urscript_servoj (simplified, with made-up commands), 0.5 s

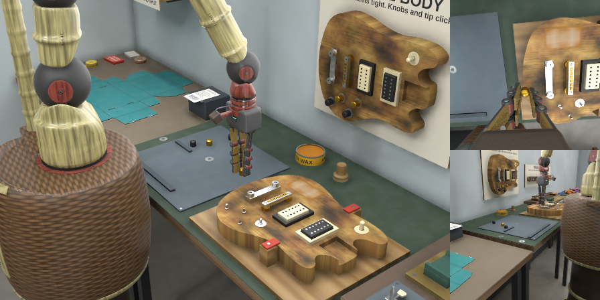R joints 16 4 41 109 2 27 -25, 440 -115 941, 0 1 -100, 12 -99 -1, 17. Torso joints 288. Base. Camera -166 -1270 1695, 38 79 -47, 90 -44 -2
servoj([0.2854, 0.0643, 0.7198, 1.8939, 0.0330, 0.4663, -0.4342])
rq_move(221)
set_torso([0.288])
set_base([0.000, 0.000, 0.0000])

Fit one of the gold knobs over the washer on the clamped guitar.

servoj([0.5942, 0.1218, 0.6995, 1.8239, -0.0028, 0.5003, -0.7106])
rq_move(255)
set_base([0.000, 0.000, -0.0004])
